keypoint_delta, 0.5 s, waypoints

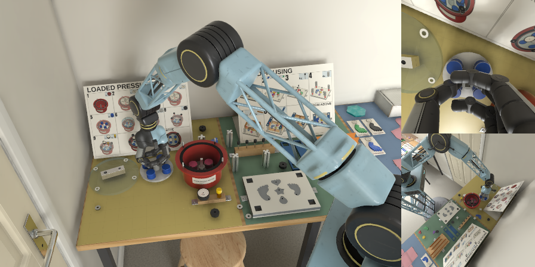R -216 929 963, 1 100 0, 91 -1 42, 21, tips 0 -24 177, 30 -20 143, 0 20 179, -30 -20 143. Camera 974, -3 64 77, 100 4 0

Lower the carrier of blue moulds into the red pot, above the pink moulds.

R500440500514499507486499494t500509497i500500499m500487495r500500500
